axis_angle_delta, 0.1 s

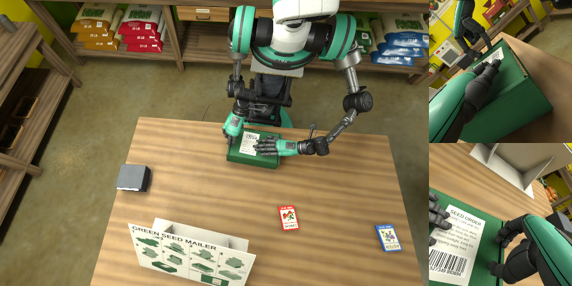R 512 -165 878, 3 -2 -100, 96 -28 3, 31, tips 15 23 124, 24 70 125, 6 69 125, -10 40 66, -21 39 60. L 518 27 818, 1 -30 -95, 2 95 -30, 30, tips 55 -104 75, 27 -144 97, -3 -154 101, -19 -145 97, -40 -123 85. Base. Camera 940 -145 1778, -39 -11 -91, -19 98 -4

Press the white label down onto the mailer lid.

right position: 0.0 -0.1 -1.1; rotation: 0.34 0.94 0.00 1.5; gripper: 3.7; thumb: 0.0 0.0 0.0; index: 0.0 -0.1 0.0; middle: 0.0 1.2 0.5; ring: 0.0 0.0 -0.1; little: 0.0 0.0 0.0
left position: -2.9 0.2 -0.6; rotation: 0.89 0.37 -0.26 1.9; gripper: 1.4; thumb: 0.0 0.0 0.0; index: 0.0 0.0 0.0; middle: 0.4 1.0 1.0; ring: 0.2 0.2 0.2
base: 0.0 0.0 0.0
